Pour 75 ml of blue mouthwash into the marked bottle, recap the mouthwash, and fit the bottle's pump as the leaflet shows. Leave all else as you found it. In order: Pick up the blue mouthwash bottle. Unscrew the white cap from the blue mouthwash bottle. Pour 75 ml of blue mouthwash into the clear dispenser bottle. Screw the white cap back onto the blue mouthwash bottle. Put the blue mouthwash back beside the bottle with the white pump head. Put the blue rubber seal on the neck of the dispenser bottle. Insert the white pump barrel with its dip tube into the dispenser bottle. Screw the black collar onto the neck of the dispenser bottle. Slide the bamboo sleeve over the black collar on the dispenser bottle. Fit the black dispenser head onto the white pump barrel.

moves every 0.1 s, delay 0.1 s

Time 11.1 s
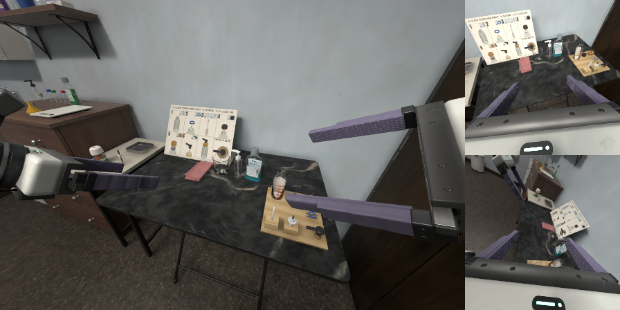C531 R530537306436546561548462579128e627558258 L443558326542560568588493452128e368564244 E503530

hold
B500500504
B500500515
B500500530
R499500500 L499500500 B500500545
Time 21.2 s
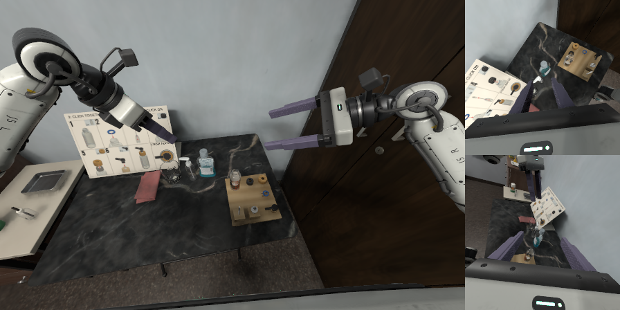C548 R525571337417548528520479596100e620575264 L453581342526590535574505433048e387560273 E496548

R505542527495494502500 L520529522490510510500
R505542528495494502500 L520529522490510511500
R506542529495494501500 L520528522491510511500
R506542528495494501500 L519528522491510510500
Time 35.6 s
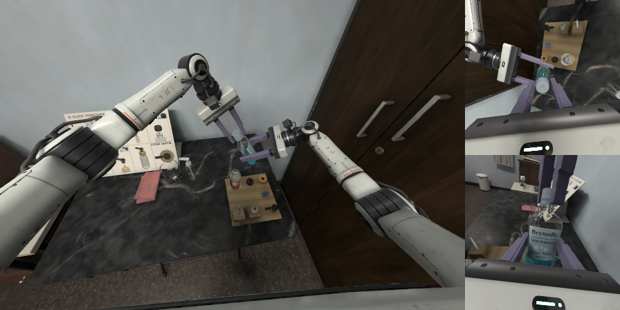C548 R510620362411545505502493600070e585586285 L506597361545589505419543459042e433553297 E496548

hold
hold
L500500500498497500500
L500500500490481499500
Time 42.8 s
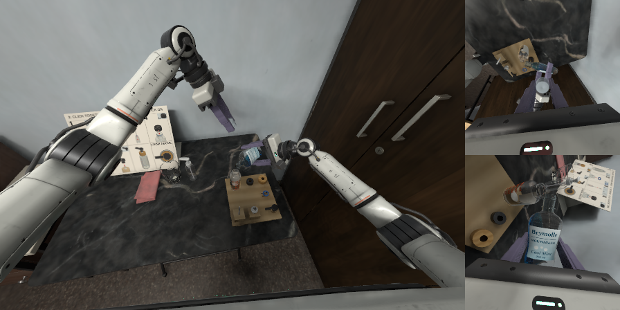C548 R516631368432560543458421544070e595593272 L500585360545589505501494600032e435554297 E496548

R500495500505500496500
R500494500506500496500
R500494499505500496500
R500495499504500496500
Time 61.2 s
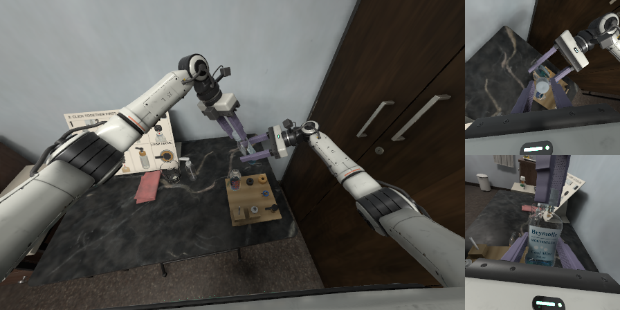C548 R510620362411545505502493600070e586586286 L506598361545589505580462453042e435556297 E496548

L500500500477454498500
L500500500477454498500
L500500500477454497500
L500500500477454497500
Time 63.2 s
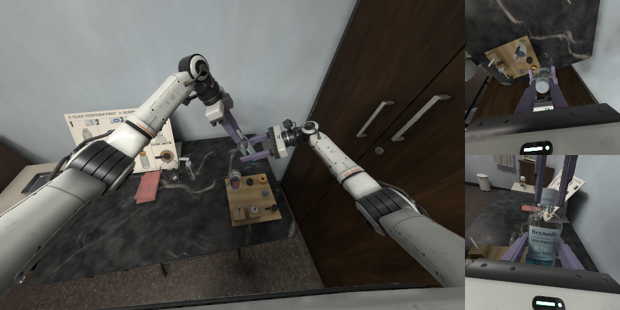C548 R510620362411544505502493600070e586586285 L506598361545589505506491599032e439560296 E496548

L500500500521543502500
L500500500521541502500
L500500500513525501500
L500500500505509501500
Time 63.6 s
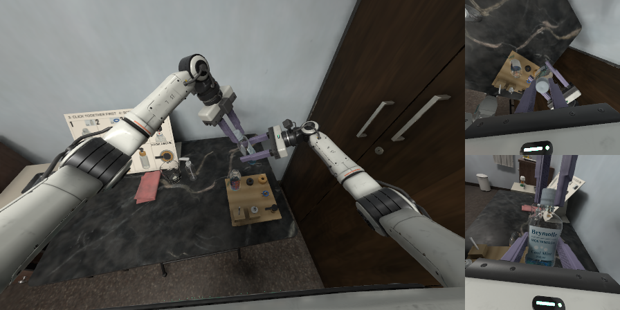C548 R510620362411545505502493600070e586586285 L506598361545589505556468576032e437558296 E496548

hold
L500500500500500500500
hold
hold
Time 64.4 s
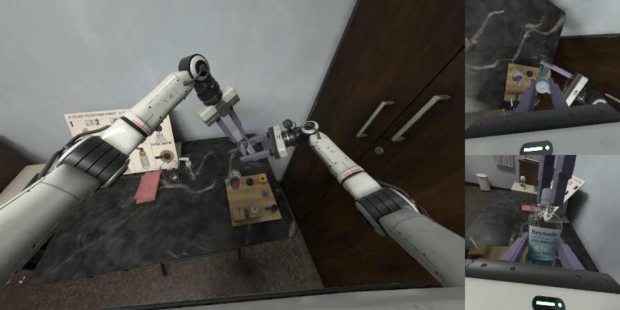C548 R510620362411545505502493600070e586586285 L506598361545589505582457538032e436557297 E496548

L500500500522544502500
L500500500522544502500e499500500
L500500500522545502500
L500500499522545502500
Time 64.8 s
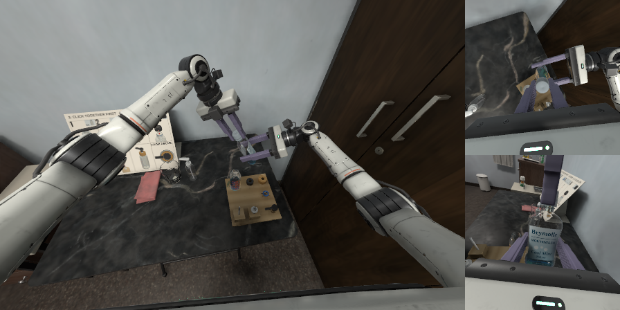C548 R510620362411545505503493600070e586586285 L506598361545589505584460465032e436556297 E496548

L500499499522544502500
L500500500522544502500
L501500500522545502500
L501500499522545503500
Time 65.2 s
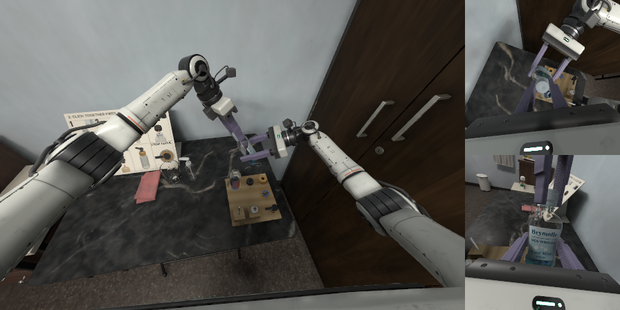C548 R510619362411545505503493600070e586585285 L506598361545589506549481415032e435555297 E496548

L500500499522545503500
L500500499521545502500
L500500500521544502500
L500500499521544503500
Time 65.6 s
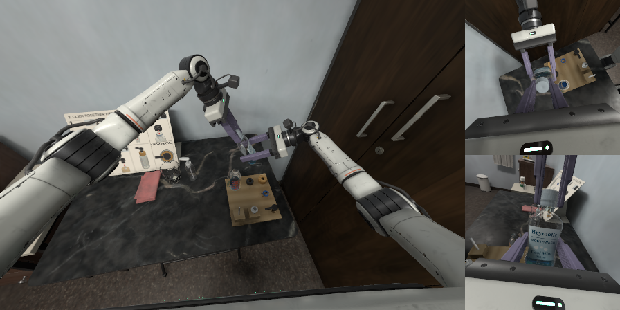C548 R510619362411545505503494600070e586586285 L506598361545589505484514402032e434554297 E496548

L500500499520541503500e502500500
L500500499518537502500
L500500499515532502500
L500500499512526502500
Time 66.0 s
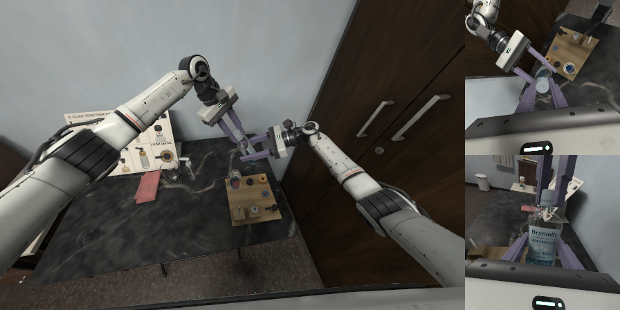C548 R510619363411544506503493600070e586586285 L506598361545589506433538436032e434554297 E496548

L500500499507516502500
L499500500
hold
hold
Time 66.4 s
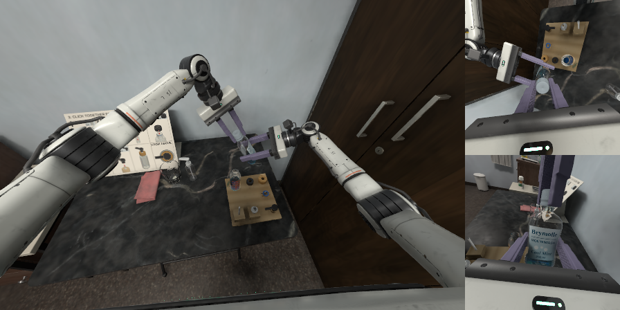C548 R510619363411544507504492600070e586586285 L507598361545589505420542457033e434553298 E496548

R500500499499499500526
hold
L500500500501501500500
hold
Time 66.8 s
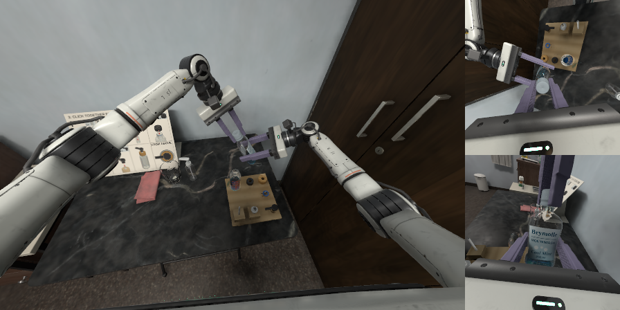C548 R509619363411544507504493600070e586586285 L506598361545589504420542458032e434553298 E496548

hold
R500500499500499500500
hold
hold
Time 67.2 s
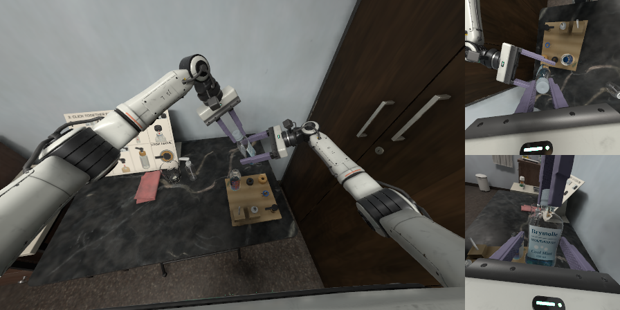C548 R510620362411545506503493600096e586586285 L506598361545589505419543459032e434553297 E496548

R502499500
R512493500
R523488499500500500460
R528488497499503499460
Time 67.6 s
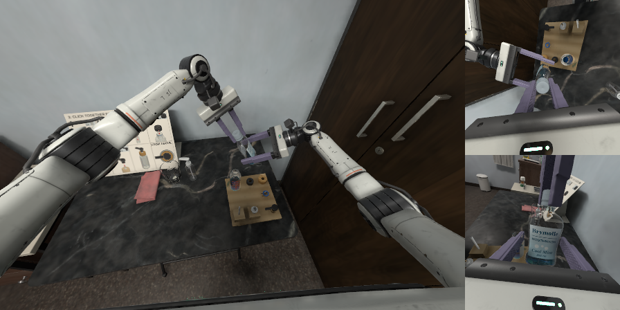C548 R512618362411545505503493600096e587585285 L506598361545589505420543459032e434553297 E496548

R527492495498505498460 L499500500
R521499493496509497460 L496502500499496501500
R513506492495512495473 L493504501498491502500
R507511491495514495500 L490506501496487502500
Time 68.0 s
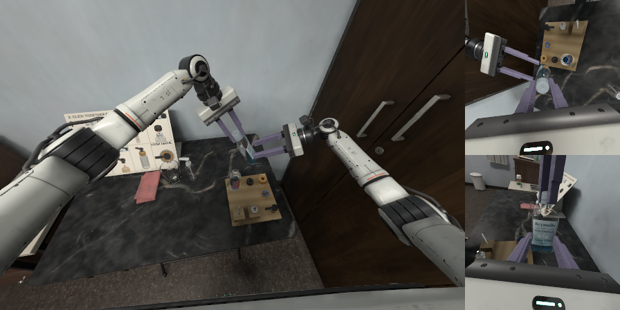C548 R523615360413548511511496599056e597585279 L506598361544590505420542457032e433553297 E496548

R505512491494516495500 L488507501496485503500
R504513490494516494500 L487508501496483503500
R504513490494515494500 L487507501496483503500
R505513490494515495500 L486507501495483503500
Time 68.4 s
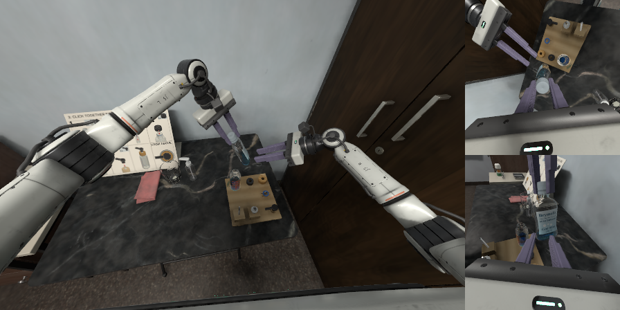C548 R526620356422557526533502594035e606587269 L501601361539592510431536437032e430555297 E496548

R506513490494516495500 L486508501495483504500
R505513489494516494500 L487508501496483504500
R505513489494516494500 L487507500496483503500
R506513490494516495500 L486507500495484503500
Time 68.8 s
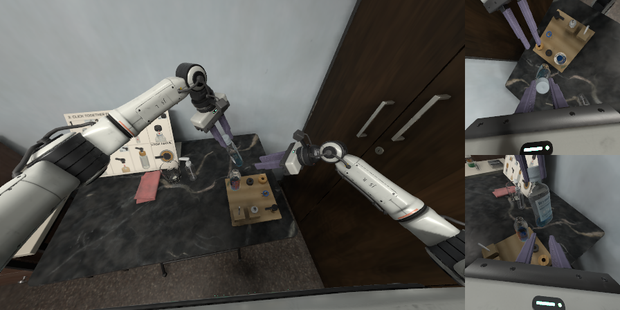C548 R528627351437567539557506582035e612587261 L494605362530595513450526417032e427555296 E496548

R506513489493516495500 L486508501495484503500
R506513489493516495500 L487508501496483503500
R506513489494516494500 L486508500496483504500
R506513489494515494500 L486507500495483504500e504503500
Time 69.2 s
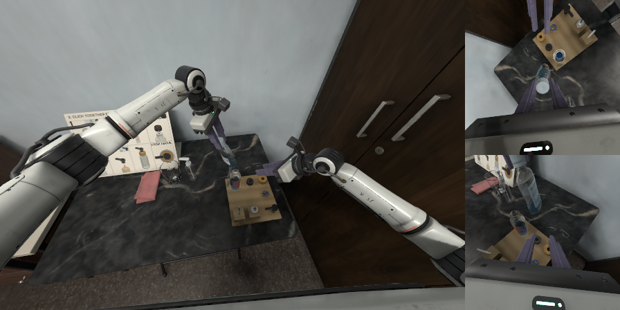C548 R530632347451574545574508567035e611589259 L489608362523597512469519407032e427556296 E496548

R506513488494516494500 L487507500495483503500
R507513488494516494500 L488508500496483503500
R507513488494516494500 L486507500496483504500
R506512488494516494500 L487507499496484504500
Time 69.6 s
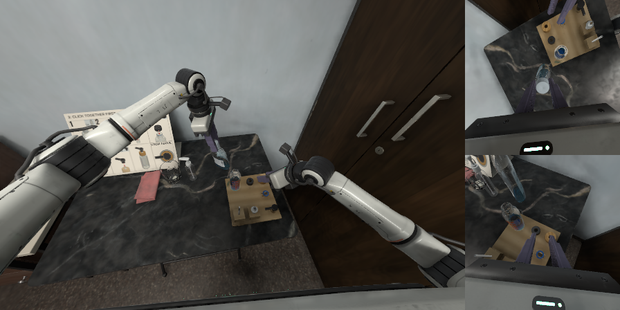C548 R533637342469582548588506547035e607593257 L483612362515598511494512401032e428557296 E496548

R506512488494515495500 L487507500496484503500
R505510489495513495500 L486507500496483503500
R504508491496510496500 L487507499496483504500
R502504495498505498500 L487507499495483504500
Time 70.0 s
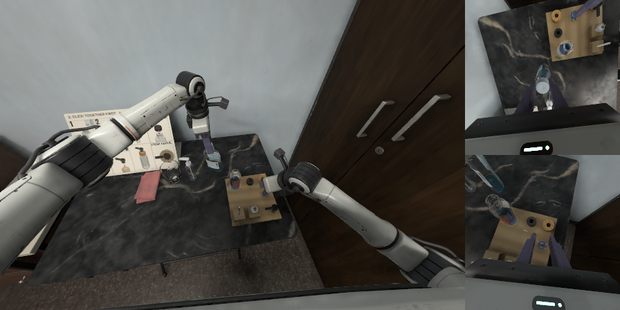C548 R536642337486588546597501526035e601598258 L477615362508599507519505402032e429557296 E496548

R501502498499502499500 L488507500495484503500
L490509500497487503500
L491511499498489502500
L494513499498493501500
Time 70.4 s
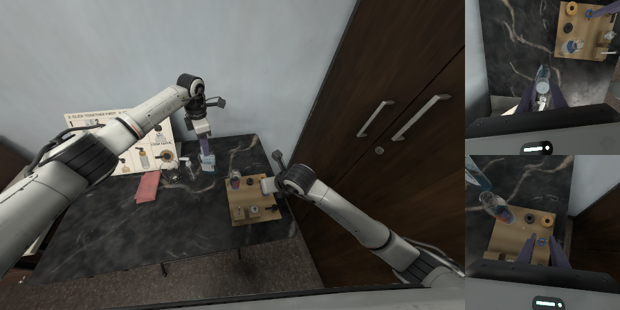C548 R536643335491589545598500521035e599599258 L472618361501600501541501409032e432556297 E496548

L497512500499497501500
L500510500
L501506500
L500503500
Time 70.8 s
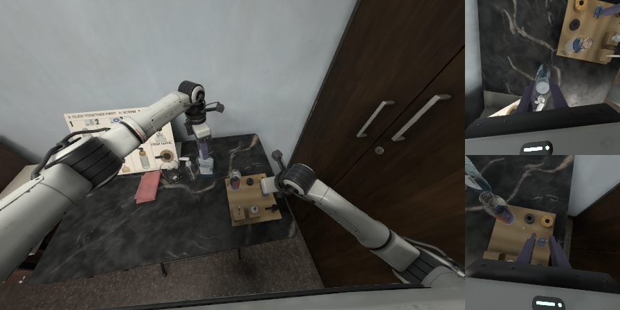C548 R536643335491589545598500521035e599599258 L470623361500600499547500412032e433558296 E496548

hold
hold
hold
hold
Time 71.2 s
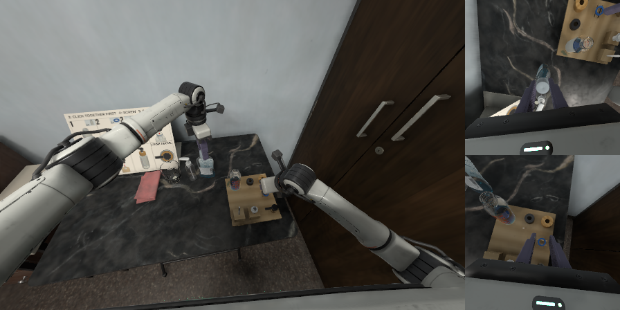C548 R536643335491589545598500521035e599599258 L470624361500600500547500412032e433558296 E496548

hold
R501509501 L500502500500500500515
R501518501
R501521500
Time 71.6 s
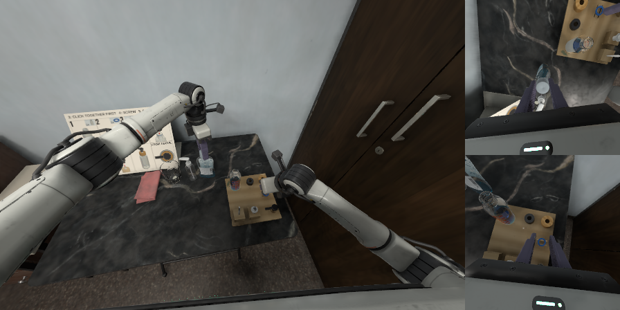C548 R537645336491589545598500521035e599599258 L470624361500600500547500412032e433558296 E496548

R500520500 L500500500
R500516500 L501489499500500499500
R500511500500499500480 L502476498501500498524
R500505499 L506470494503499496500
